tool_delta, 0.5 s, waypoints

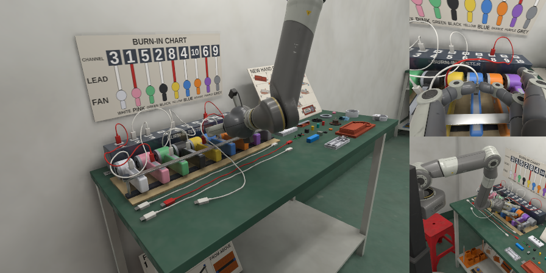R 30 245 788, -51 34 79, 83 -5 56, 5, tips 0 -16 157, 30 94 177, 0 12 161, -30 94 177. Base. Camera 341, -2 33 94, 100 7 0

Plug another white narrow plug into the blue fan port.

R493499502500500500495t500505497i500501499m500492496r500500500 B500500500
